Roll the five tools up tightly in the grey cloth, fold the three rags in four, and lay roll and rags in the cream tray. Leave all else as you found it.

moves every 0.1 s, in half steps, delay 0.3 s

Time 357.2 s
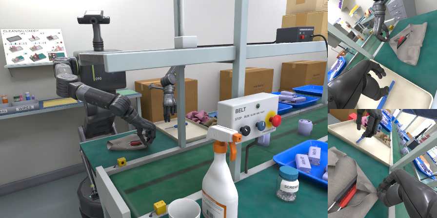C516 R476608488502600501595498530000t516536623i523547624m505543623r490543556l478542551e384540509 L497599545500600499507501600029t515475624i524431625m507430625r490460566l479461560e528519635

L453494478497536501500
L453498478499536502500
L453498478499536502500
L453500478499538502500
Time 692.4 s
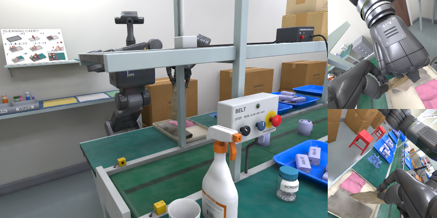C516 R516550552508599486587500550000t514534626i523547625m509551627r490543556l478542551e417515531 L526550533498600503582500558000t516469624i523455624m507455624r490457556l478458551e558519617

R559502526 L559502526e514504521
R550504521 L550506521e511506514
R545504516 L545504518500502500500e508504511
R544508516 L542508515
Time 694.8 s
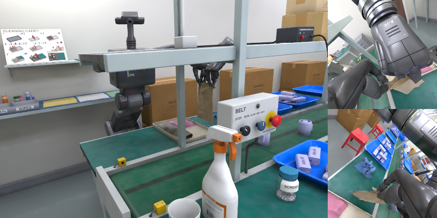C516 R550555564508599485587500548000t514534626i523547625m509550627r490543556l478542551e449517546 L559554545498600503583500556000t516469624i523455624m507455624r490457556l478458551e565522627

hold
hold
hold
hold
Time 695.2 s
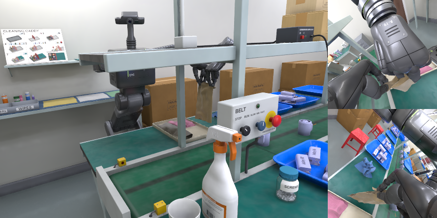C516 R550555564508599485587500548000t514534626i523547625m509550627r490543556l478542551e449517546 L560555545498600503583500556000t516469624i523455624m507455624r490457556l478458551e565522627

hold
hold
hold
hold
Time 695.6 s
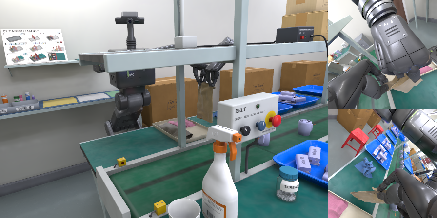C516 R550555564508599485587500548000t514534626i523547625m509550627r490543556l478542551e449517546 L560555545498600503583500556000t516469624i523455624m507455624r490457556l478458551e565522627

hold
hold
hold
hold
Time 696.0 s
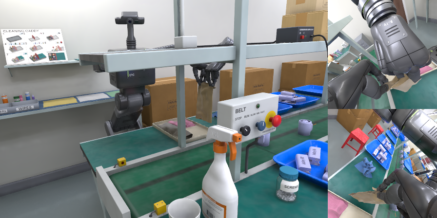C516 R550555564508599485587500548000t514534626i523547625m509550627r490543556l478542551e449517546 L560555545498600503583500556000t516469624i523455624m507455624r490457556l478458551e565522627

hold
hold
hold
hold
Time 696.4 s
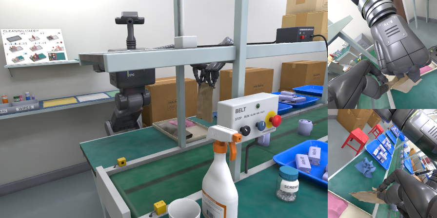C516 R550555564508599485587500548000t514534626i523547625m509551627r490543556l478542551e449517546 L560555545498600503583500556000t516469624i523455624m507455624r490457556l478458551e565522627

hold
R501500498 L499500497498500499500
R503504495498500499500 L503504495496500498500
R507510490495500497500 L507508490495500497500
R509514487493500496500 L509512487494500495500
R512514486493500496500e512502508 L509512487494500495500
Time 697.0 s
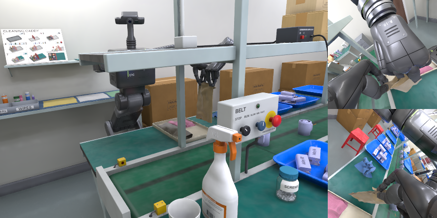C516 R550555563508599485587500548000t514534626i523547625m509551627r490543556l478542551e450517547 L560555544498600502583500556000t516469624i523455624m507455624r490457556l478458551e565522627

R512514486493500496500 L509514487494500495500
R509514487493500496500 L509512487493500496500
R503516486493500496500 L505514487493500496500
R495516484 L497514485495500497500
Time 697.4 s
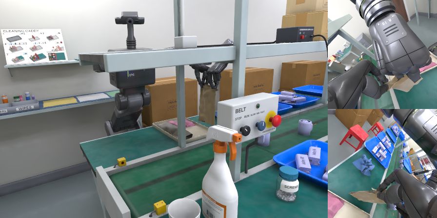C516 R553559560511597480588500548000t514534626i523547625m509551627r490543556l478542551e451518548 L563558541501600498583500556000t516469624i523455624m507455624r490457556l478458551e564523626

R489518483497500496500 L486518484497502496500
R478522482 L478520482
R472522484 L472522481e490504488
R469522482 L469522482
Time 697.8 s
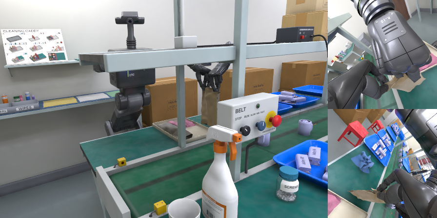C516 R553562557512597477588500548000t514534626i523547625m509551627r490543556l478542551e450520547 L563562538503600495583500556000t516469624i523455624m507455624r490457556l478458551e563525624

R470522485 L470522485
R468522484500502500500 L468522484
R466522483 L466522483
R464522482e473508482 L464522482
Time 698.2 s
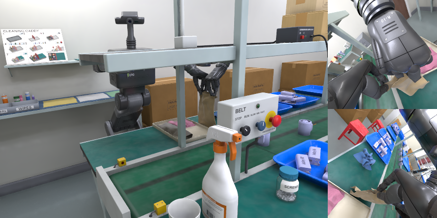C516 R548567553513596477587500548000t514534626i523547625m509551627r490543556l478542551e445523542 L558567534504600495583500556000t516469624i523455624m507455624r490457556l478458551e562526622

R465524480 L464524482
R464522482 L464522482498502499500
R464524482 L464524482
R464522482502500501500 L464522482
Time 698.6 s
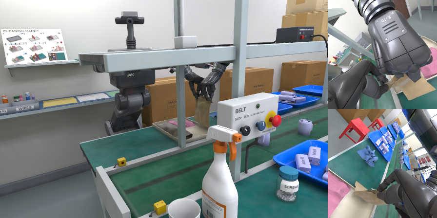C516 R542572549513596477588500548000t514534626i523547625m509551627r490543556l478542551e438525538 L552572530504600495583500556000t516469624i523455624m507455624r490457556l478458551e560529619

R464524482 L463522481
R464522482 L464522482500500500500
R466522483 L463522484
R468518484 L467518485
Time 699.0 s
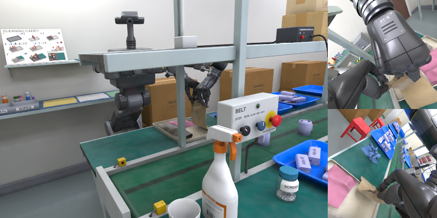C516 R535578545513597477588500548000t514534626i523547625m509551627r490543556l478542551e432528535 L545577526504600494584500555000t516469624i523455624m507455624r490457556l478458551e557532616

R468516484 L470516485
R469516486e473504491 L470514485
R470516485 L470516485
R470514485 L469514486
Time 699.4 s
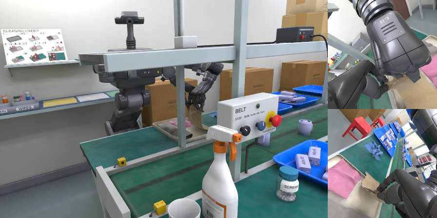C516 R529582542512597478588500548000t514534626i523547625m509550627r490543556l478542551e426531533 L539581523504600495584500555000t516469624i523455624m507455624r490457556l478458551e554534613

R471514487500502500500 L471514487e482502482
R474512489 L474510489
R481508493 L481506493
L490504497
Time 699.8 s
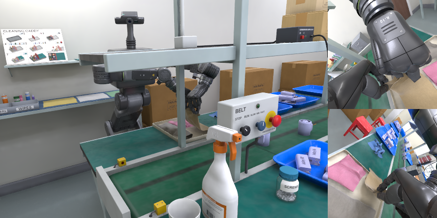C516 R523586539512597477588500547000t514534626i523547625m509550627r490543556l478542551e420532531 L533585519504600495584500555000t516469624i523455624m507455624r490457556l478458551e551536609

R497500501
hold
hold
hold
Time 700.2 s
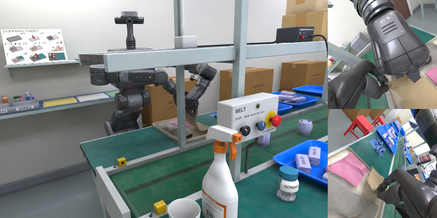C516 R521587537512597477588500547000t514534626i523547625m509550627r490543556l478542551e418533531 L530586518504600495584500555000t516469624i523455624m507455624r490457556l478458551e549536608

hold
hold
L501498503
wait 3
R496494500 L495494502
R492492498 L492492498
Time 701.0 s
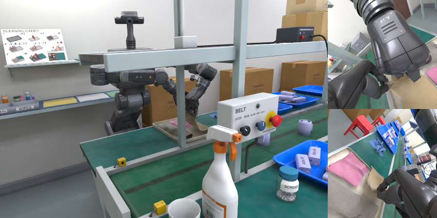C516 R521587537512597477588500547000t514534626i523547625m509550627r490543556l478542551e418533531 L531586518504600494584500555000t516469624i523455624m507455624r490457556l478458551e550536608

R489488495 L488488496
R488488494 L487486495
R486486493 L487486495
R485486495 L485486495
R485486495 L485486495
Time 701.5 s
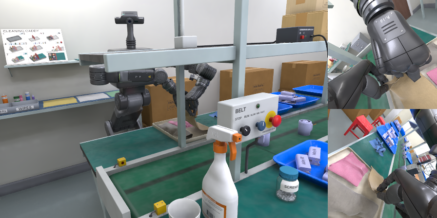C516 R520586536512597477588500547000t514534626i523547625m509550627r490543556l478542551e416532530 L529585517504600494584500555000t516469624i523455624m507455624r490457556l478458551e549535607

R485486495 L485486495
R487488495 L488488496
R492490498 L490490497
R496494498
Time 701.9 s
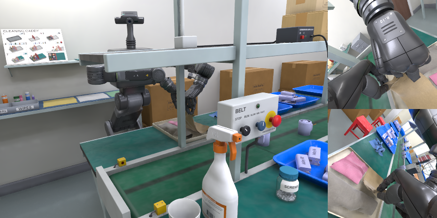C516 R517583535512597477588500547000t514534626i523547625m509551627r490543556l478542551e413531529 L527583516504600494584500555000t516469624i523455624m507455624r490457556l478458551e547534606

hold
hold
hold
hold
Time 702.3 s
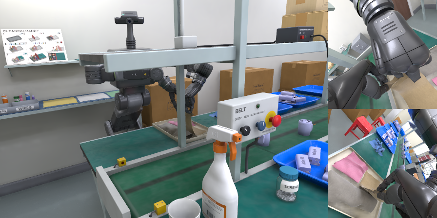C516 R516582534512597477588500547000t514534626i523547625m509551627r490543556l478542551e412531529 L525581515504600494584500555000t516469624i523455624m507455624r490457556l478458551e547533605

hold
hold
R501498503
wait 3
R500504504 L501502503
R502510505 L502508505
R503518508 L503518508
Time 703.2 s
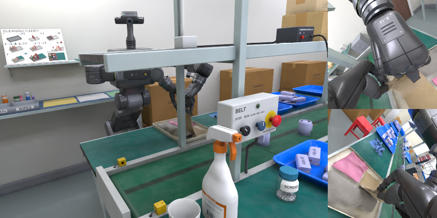C516 R516582534512597477588500547000t514534626i523547625m509551627r490543556l478542551e413531529 L525581515504600494584500555000t516469624i523455624m507455624r490457556l478458551e547533605

R504522509 L504524509
R507524513 L508526511
R511524514 L511524514
R516522517 L516520517
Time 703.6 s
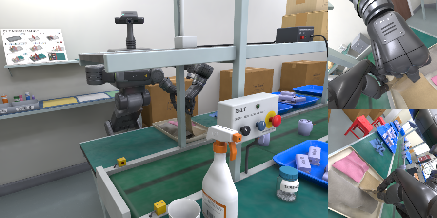C516 R517586535512597477588500547000t514534626i523547625m509551627r490543556l478542551e413533530 L526585516504600495584500555000t516469624i523455624m507455624r490457556l478458551e547535606

R520520519 L521518520
R523518521e528504507 L525518522
R524518519 L523518521
R524518519502498501500 L524520519502500501500
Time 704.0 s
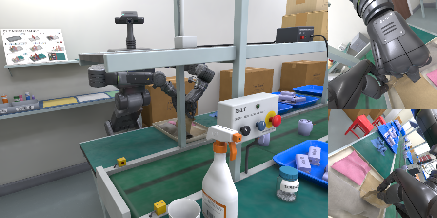C516 R520591538512597477588500547000t514534626i523547625m509551627r490543556l478542551e417536531 L529590519504600494584500555000t516469624i523455624m507455624r490457556l478458551e550538609

R522520518504498502500 L522522518504500502500e506506505
R521520515505498503500 L523522516505498503500
R521518515507500504500 L523520516505498503500
R521518515507500504500 L520520517504498505500
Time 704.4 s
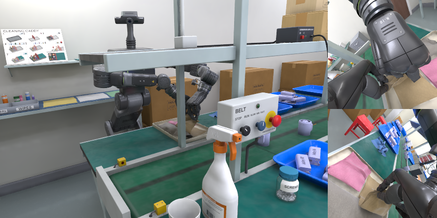C516 R525595542512597479588500548000t514534626i523547625m509551627r490543556l478542551e422537532 L534594522503600496584500555000t516469624i523455624m507455624r490457556l478458551e552540612

R521520515507498504500 L520520517504500505500
R518520514505498503500 L518522514505500503500
R514520512505498503500 L514522512505500503500
R506520505 L508522506
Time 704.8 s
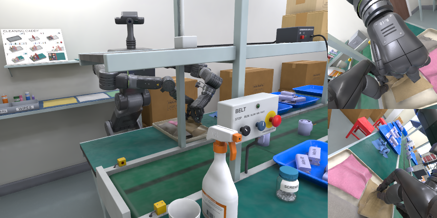C516 R529599544509598484588500548000t514534626i523547625m509551627r490543556l478542551e428541535 L539599526500600499583500556000t516469624i523455624m507455624r490457556l478458551e553542613

R501520503 L501520503
R494518499 L494518499
R490518497 L490516497
R488516494 L488516496
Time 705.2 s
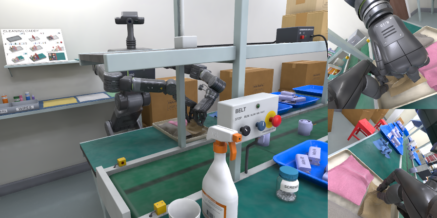C516 R531604546507599486587500549000t514534626i523547625m509550627r490543556l478542551e431544537 L541604527499600501583500556000t516469624i523455624m507455624r490457556l478458551e551545612

R486514493 L485516495
R484514492 L485514495
R485514495 L485514495
R488512496e494502499 L487510495
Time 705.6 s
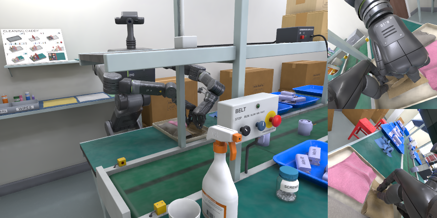C516 R530608545508599486587500549000t514534626i523547625m509550627r490543556l478542551e430546537 L539608526499600501583500556000t516469624i523455624m507455624r490457556l478458551e549547611

R490508497 L488508496
hold
hold
R497500501
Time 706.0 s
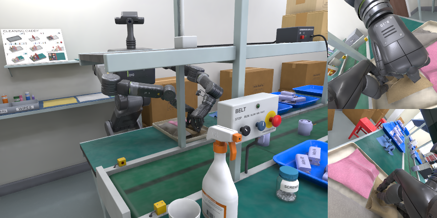C516 R527610544508599486587500549000t514534626i523547625m509550627r490543556l478542551e428547537 L537610525499600501583500556000t516469624i523455624m507455624r490457556l478458551e547548609

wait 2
R499498502
L499498502
R499502502504500502500 L499502502
R500506500505500503500 L497506501502500501500
R500508500507500504500 L497510501
R497508501505500503500 L497508501
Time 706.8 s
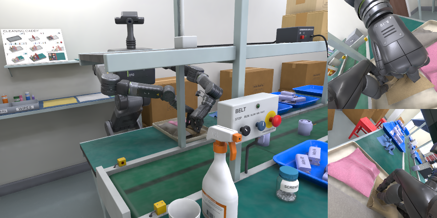C516 R527611543508599486587500549000t514534626i523548625m509550627r490543556l478542551e428547537 L537611524499600501583500556000t516469624i523455624m507455624r490457556l478458551e546548609

R497508501504500502500 L499506502
hold
hold
hold
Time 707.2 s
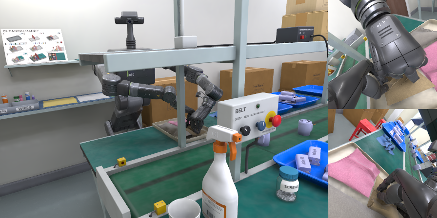C516 R527611543506599490587500549000t514534626i523548625m509550627r490543556l478542551e429548537 L537612524498600502583500556000t516469624i523455624m507455624r490457556l478458551e545549608

R501508503 L501502503
R503508504 L504502502
R504508505 L507502504
R507506504 L510502503
R509506505 L512502504
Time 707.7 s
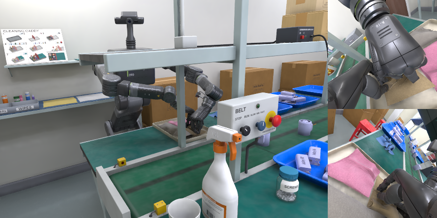C516 R527612543506599490587500549000t514534626i523548625m508550626r490543556l478542551e429548538 L537612524499600502583500556000t516469624i523455624m507455624r490457556l478458551e545549608

R509506505500502500500 L512502504
R509508505 L512502504502502501500
R510506503 L512502504
R510506503 L510502503
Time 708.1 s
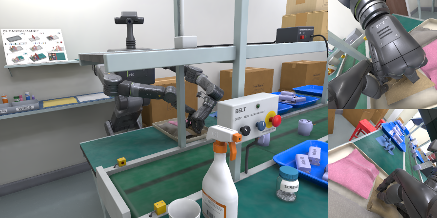C516 R529612544506599491587500548000t514534626i523548625m508550627r490543556l478542551e431548539 L538612525498600502583500556000t516469624i523455624m507455624r490457556l478458551e544549607

R509506505 L512502504
R507506504 L509502505
R504506505
R503506504 L503502504
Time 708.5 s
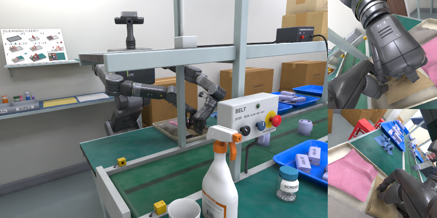C516 R531612544506599490588499548000t514534626i523548625m508550627r490543556l478542551e433549540 L541612525498600503583500555000t516469624i523455624m507455624r490457556l478458551e542548605

hold
hold
R498506504501502503500
hold
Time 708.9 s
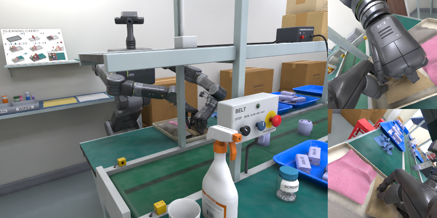C516 R532612544506599490588499548000t514534626i523548625m508550627r490543556l478542551e434549540 L542612525498600503583500555000t516469624i523455624m507455624r490457556l478458551e542548605

R498508504500500500500 L501502503
hold
hold
R501506503t503521493i499496498m497491495r500500501l500500501 L503502504t501485496i498504498m498503497r500500501
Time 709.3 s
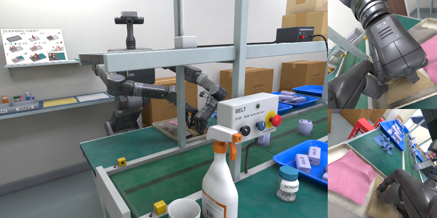C516 R532612544505599491588500547000t514534626i523548625m508550627r490543556l478542551e434548540 L542612525498600503583500555000t516469624i523455624m507455624r490457556l478458551e542548605

R503506504t502508497i501509502m498503498r500498503l501498502 L504502505t500494498i501492501m500492500r500502503l501502502
R504506506t502494498i501518501m499516499r500497508l501498505 L508502506t500505500i501479502m500479501r500501505l501502506
R504506506t502488499i502522501m499517499r500498505l501498507 L507502508t499510501i501478502m500478501r500502505l500501505
R505502507t501484500i500520499m499520500l500499506 L505498507t499513502i500481500m500481501r500501504l500501503
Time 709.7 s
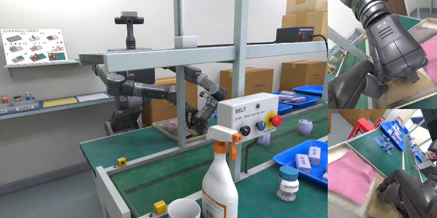C516 R533612544506599490588500547000t513534626i523548625m508550626r490543556l478542551e435549540 L542612525498600503584500555000t516469624i523454624m506454624r490457556l478459551e542548605

R504500506t500491500i500518498m499510500r500500502 L504498506t499511501i499486499m500491500r500500502l500500502
R504500506t500495500i500513498m500504500 L502498505t500508501i499489499m500496500r500500502
R504500505i500508498r500500502l501500501 L504500506t500506500i500497500r500500502l500500502
R504498505i500499501r500500502 L504500506i500502500r500500502
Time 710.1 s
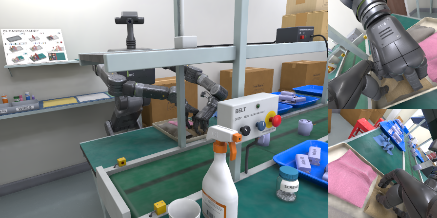C516 R534612545505599491588500547030t515524624i524569625m506570625r490541562l478539558e436549541 L543613526498600503583500555030t515476624i524432626m507430625r490459562l478461556e543548606

R504498505t501506500i500499502m500499500 L505500507t500499500i500499500r500500502l501500502
R504500505t501513498i500496501m500496499r500500499l500501498 L505500507t501491499i500501500m500503499l501500500
R504500505t502519496i500494499m500493498r500500497l501500497 L504498506t501485498i500503500m500506499r500500498l501500498
Rt501516496i500493499l501500497 Lt501482496i499507499m500508498
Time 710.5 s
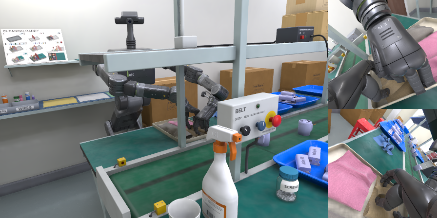C516 R535612546505599491588500547039t515520624i523577624m506571625r490540565l479539559e437549542 L544613527498600503583500555038t515480624i524427625m506429625r490459564l478461559e544548607

Rt500507499i500496500r500500497l501500497 L498498504t501487497r500500497l501500497
Rt499499501r500500497 Lt500495500i500503500r500500497
Rt499495502i500500501m500500501l500500498 Lt500503502i500500501m500500501l500500498
Rt499495502r500501498l500501498 Lt499505502i501499501r500500497l500500498
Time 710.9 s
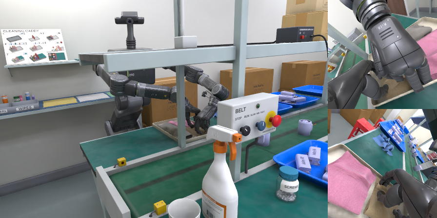C516 R536613546505599491588500547014t516539621i523571624m506565623r490540562l479539557e438549542 L545613527498600503583500555016t516464622i523431624m506435624r490459563l479461557e545548607

Ri500501500m500501501 L497498501
Rt500497501r500501500l500501500 Lr499499499l500499499
Rm500500501r500500502l500500501 Lt500503501r499499501l500499500
Rm500500501r500500503l500499502 Lm500500501l500500502
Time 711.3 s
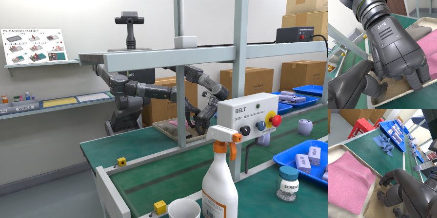C516 R536612546505599491588500547018t515535623i523570625m506565624r490541559l479540554e438549542 L545613527498600503583500555016t516465623i523432625m506436624r490460560l479461554e545548607

Rt500497501m500501501l500500502 Lt500504501i500499500m500499501r500500502
R497498501t500491501i500503501m500506500r500500502l500500502 Lt500509501i500495500m500494501r500500502
R496498500t500485501i500506501m500511500r500500502l500500502 Lt499515501i500492500m500489500r500500502l500500503
Rt500484501i500506501m500511500r500500502 L496498503t500516501i500492500m500488500r500500502
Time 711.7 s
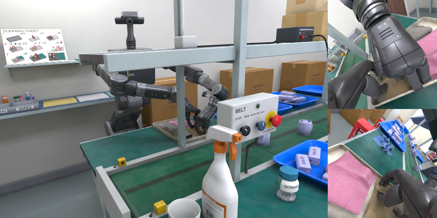C516 R536613546505599491588500547020t515533623i523571625m506565625r490541561l478540555e438549542 L545613527498600503583500555017t516466623i524432625m507436625r490459560l479460555e545548607

R496498498t500487500i500505500m500508500r500500502l500500502 Lt500514500m500489500r500500502
Rt500490500i501504500m500507501r500500502 Lt500511500m500495500r500500502l500500502
R497498501i501503500m500507501 L499498502t500508500m500499500r500500502
R497498501t500496500r500499501 Ll501500501
